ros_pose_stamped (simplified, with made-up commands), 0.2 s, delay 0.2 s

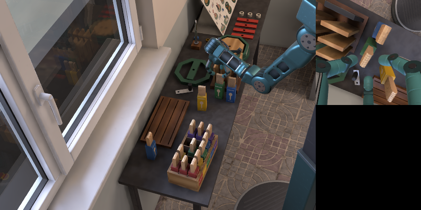R 525 91 183, 6 -7 -100, -64 76 -9, 44, tips 0 -31 152, 26 15 152, -26 15 152. Base. Camera -703 859 1527, 64 -23 -73, -42 -90 -9
pose: {position: {x: 0.5253, y: 0.0913, z: 0.1833}, orientation: {x: -0.342, y: 0.939, z: -0.042, w: 0.016}}
gripper: {position: 0.0438}
thumb: {thumb_x: 0.0000, thumb_y: -0.0307, thumb_z: 0.1522}
index: {index_x: 0.0259, index_y: 0.0150, index_z: 0.1524}
middle: {middle_x: -0.0260, middle_y: 0.0150, middle_z: 0.1523}
base: {forward: 0.0000, left: 0.0000, turn_left: 0.000}

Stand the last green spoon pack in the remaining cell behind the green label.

pose: {position: {x: 0.5254, y: 0.0916, z: 0.1822}, orientation: {x: -0.342, y: 0.939, z: -0.042, w: 0.016}}
gripper: {position: 0.0409}
thumb: {thumb_x: 0.0000, thumb_y: -0.0287, thumb_z: 0.1522}
index: {index_x: 0.0239, index_y: 0.0139, index_z: 0.1523}
middle: {middle_x: -0.0240, middle_y: 0.0140, middle_z: 0.1523}
